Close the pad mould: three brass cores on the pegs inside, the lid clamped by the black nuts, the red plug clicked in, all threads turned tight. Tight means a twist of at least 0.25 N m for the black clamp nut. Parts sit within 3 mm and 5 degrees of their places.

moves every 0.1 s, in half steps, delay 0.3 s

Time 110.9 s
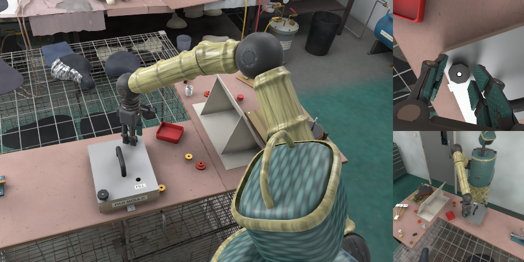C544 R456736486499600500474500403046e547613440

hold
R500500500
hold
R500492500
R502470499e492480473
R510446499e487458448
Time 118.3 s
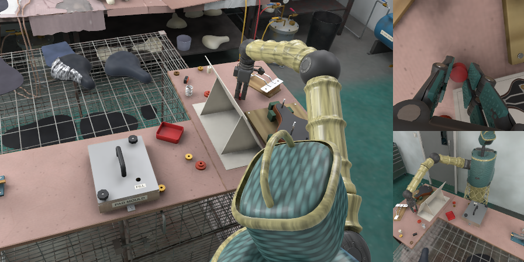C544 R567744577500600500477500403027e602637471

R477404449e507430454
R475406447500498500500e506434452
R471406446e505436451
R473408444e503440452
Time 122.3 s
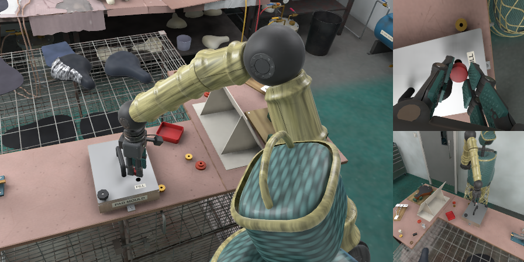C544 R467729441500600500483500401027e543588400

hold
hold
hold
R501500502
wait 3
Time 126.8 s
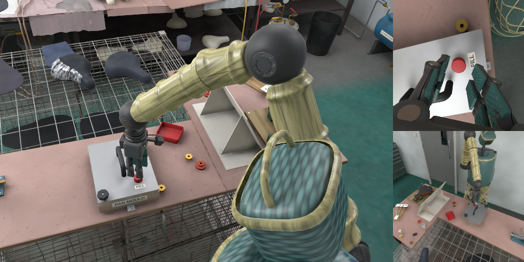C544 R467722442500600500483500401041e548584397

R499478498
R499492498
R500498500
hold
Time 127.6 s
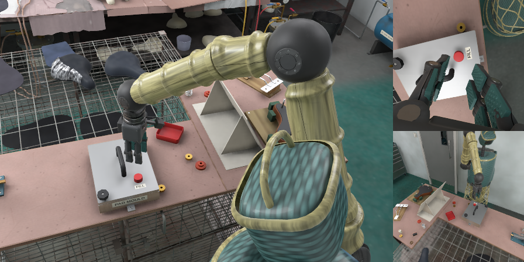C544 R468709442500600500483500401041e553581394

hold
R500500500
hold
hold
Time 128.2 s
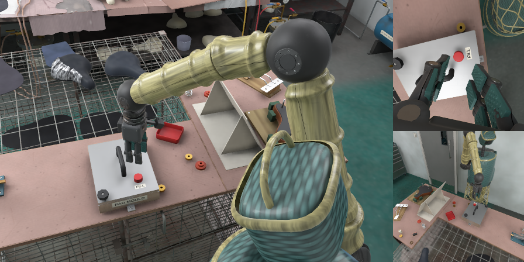C544 R468709442500600500483500401041e553581395

done
